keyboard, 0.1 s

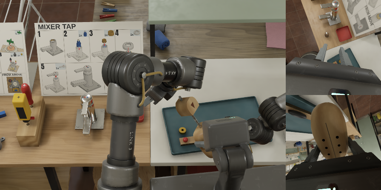R 175 1267 913, -71 59 39, -48 0 -88, 84. L -10 1155 983, -43 87 24, 53 3 85, 40. Base. Camera 1409, -2 76 65, 100 3 0

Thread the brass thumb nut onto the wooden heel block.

R> d9 r4 w6 i2 j4 x10 L> d9 f15 w2 k2 e2 l2
